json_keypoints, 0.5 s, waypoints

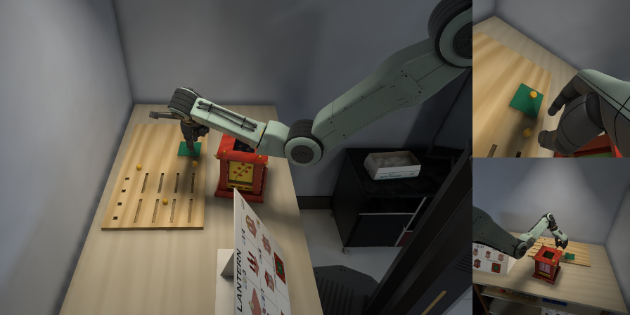R 702 -38 131, -1 0 -100, 25 -97 -1, 18, tips 19 30 149, 20 83 150, 8 53 89, -13 48 79. Base. Camera 228 728 846, 28 -70 -66, -91 -40 3
{"arm": {"points": [703.5, -39.1, 251.1, 697.5, -20.0, 131.3, 706.9, -56.9, 131.0], "thumb": [19.0, 30.5, 148.8], "index": [19.8, 82.5, 150.2], "middle": [7.9, 52.7, 89.4], "ring": [-13.2, 48.0, 79.2]}, "base": [0.0, 0.0, 0.000]}

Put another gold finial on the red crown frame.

{"arm": {"points": [702.5, -39.4, 191.5, 697.7, -19.7, 71.8, 707.0, -56.4, 71.3], "thumb": [18.9, 30.5, 148.8], "index": [19.3, 82.4, 149.5], "middle": [7.9, 52.8, 89.7], "ring": [-13.2, 48.0, 79.4]}}
